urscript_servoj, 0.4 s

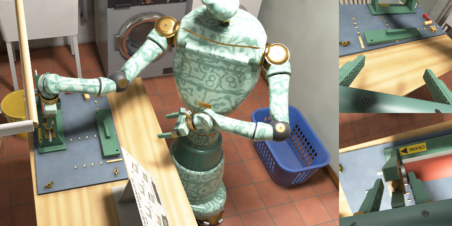R joints 62 20 46 56 12 -126 -132, 494 -604 186, 7 -12 -99, -83 -56 1, 46. L joints 63 21 -91 110 70 -36 8, 330 -137 173, 0 -85 -53, -100 -1 1, 110. Torso joints 437. Base. Camera 1549 125 1532, -69 -14 -71, -29 95 9
servoj([1.0753, 0.3415, 0.8043, 0.9769, 0.2072, -2.1921, -2.3060]) # right
rq_move(148) # right
servoj([1.0990, 0.3676, -1.5846, 1.9140, 1.2239, -0.6259, 0.1427]) # left
rq_move(0) # left
set_torso([0.437])
set_base([0.000, 0.000, 0.0000])

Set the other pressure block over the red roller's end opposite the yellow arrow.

servoj([1.0971, 0.3275, 0.8184, 1.0124, 0.2041, -2.2408, -2.2963]) # right
servoj([1.0989, 0.3688, -1.5845, 1.9153, 1.2236, -0.6255, 0.1426]) # left
set_base([0.000, 0.000, 0.0001])
